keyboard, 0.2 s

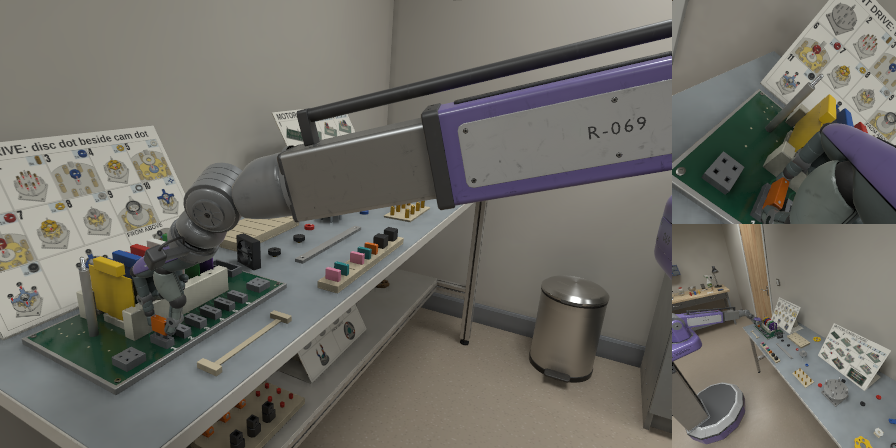R -243 348 592, -2 100 2, -85 -3 52, 7, tips 16 27 122, 16 65 123, 7 33 70, -8 29 64, -17 31 57. Base. Camera 394, 1 32 95, 100 -2 0

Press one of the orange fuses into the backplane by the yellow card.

> f2 x7 thumb 0 5 -3 index 1 -5 -3
